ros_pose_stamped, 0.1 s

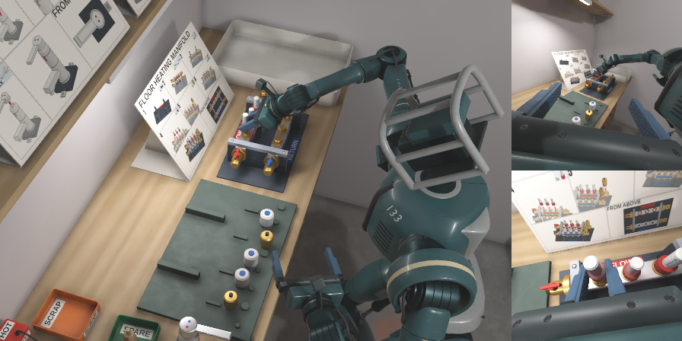R 475 -439 923, 70 -15 -70, -22 -98 -1, 26. L 321 160 1113, 23 -97 -7, -97 -22 -12, 110. Base. Camera 431 953 2241, 0 -68 -74, -100 -5 4
right_pose: {position: {x: 0.4748, y: -0.4386, z: 0.9231}, orientation: {x: 0.917, y: -0.103, z: 0.384, w: 0.039}}
right_gripper: {position: 0.0257}
left_pose: {position: {x: 0.3214, y: 0.1601, z: 1.1128}, orientation: {x: 0.546, y: -0.486, z: 0.560, w: 0.389}}
left_gripper: {position: 0.1100}
base: {forward: 0.0000, left: 0.0000, turn_left: 0.000}

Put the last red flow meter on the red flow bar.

right_pose: {position: {x: 0.4720, y: -0.4364, z: 0.9170}, orientation: {x: 0.916, y: -0.104, z: 0.384, w: 0.042}}
right_gripper: {position: 0.0000}
left_pose: {position: {x: 0.3216, y: 0.1601, z: 1.1131}, orientation: {x: 0.546, y: -0.486, z: 0.560, w: 0.389}}
